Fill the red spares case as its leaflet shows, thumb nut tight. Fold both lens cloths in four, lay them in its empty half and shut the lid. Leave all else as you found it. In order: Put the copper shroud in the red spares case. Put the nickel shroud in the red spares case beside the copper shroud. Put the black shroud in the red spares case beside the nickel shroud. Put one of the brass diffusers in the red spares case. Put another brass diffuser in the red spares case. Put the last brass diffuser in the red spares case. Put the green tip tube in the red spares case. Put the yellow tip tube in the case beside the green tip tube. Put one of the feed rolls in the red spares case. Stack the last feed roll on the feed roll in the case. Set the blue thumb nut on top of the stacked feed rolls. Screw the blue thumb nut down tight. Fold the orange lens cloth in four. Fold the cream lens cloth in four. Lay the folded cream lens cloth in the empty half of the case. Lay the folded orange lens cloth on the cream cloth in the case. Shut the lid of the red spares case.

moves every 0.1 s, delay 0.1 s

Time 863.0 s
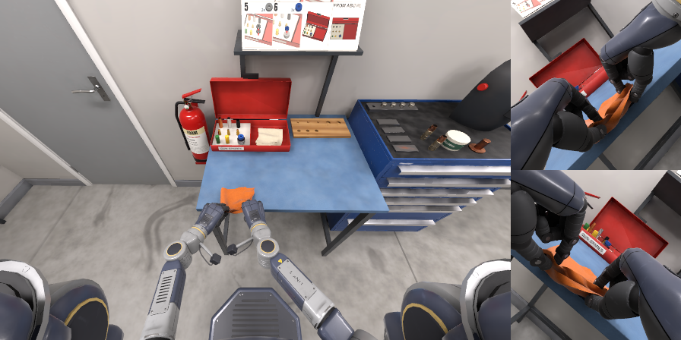C552 R489675332483582555475442578000t515540625i516556626m506545564r490543557l478542552e553633224 L469673327529578556465563431000t516460624i516445625m506456567r490458560l479459554e451628209 E500552

R501492498503497501500 L500493501501499500500
R500492498503497501500r500500499 L500492502502499499500
R501491499503497502500 L500493501
R501491499503497502500 L500493501
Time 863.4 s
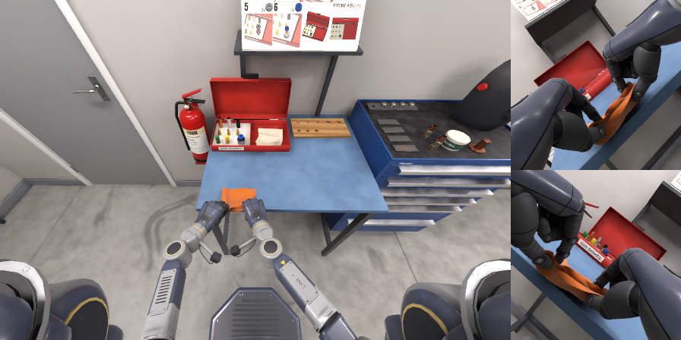C552 R489672332479579557473439574000t515540625i516556626m506545563r490543556l478542551e553633222 L469671328529577557466564431000t516460624i516445625m506456567r490458560l479459554e451628209 E500552

R501491499503497501500 L500493502501499500500
R501491499503496501500 L500493502502499499500
R501491499503497501500 L500493501502499499500
R501492498503497501500i502486495 L500493501
